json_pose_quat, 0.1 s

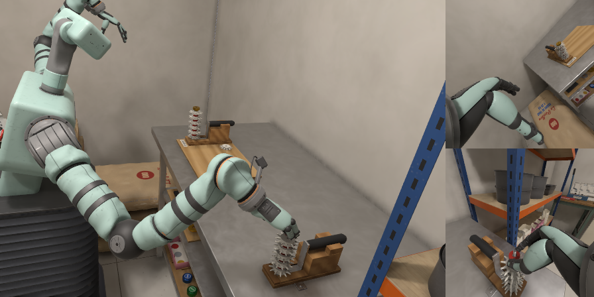R 596 -609 146, 61 15 -78, 24 -97 0, 9, tips 13 24 105, 13 53 106, 6 37 56. L 330 453 374, 0 0 -100, -100 0 0, 81, tips 13 10 103, 18 -89 104, 3 -89 105. Base. Camera 175 -1086 619, 39 82 -43, 92 -38 11
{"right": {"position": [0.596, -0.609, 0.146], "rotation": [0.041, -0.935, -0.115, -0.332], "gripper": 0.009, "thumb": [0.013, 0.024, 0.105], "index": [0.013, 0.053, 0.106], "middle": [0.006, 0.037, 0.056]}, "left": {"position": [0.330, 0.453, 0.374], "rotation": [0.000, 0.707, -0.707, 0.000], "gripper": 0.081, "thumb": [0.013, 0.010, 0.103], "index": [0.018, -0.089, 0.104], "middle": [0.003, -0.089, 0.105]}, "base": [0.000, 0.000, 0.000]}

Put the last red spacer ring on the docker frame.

{"right": {"position": [0.596, -0.610, 0.137], "gripper": 0.000, "thumb": [0.013, 0.028, 0.104], "index": [0.013, 0.048, 0.104]}}
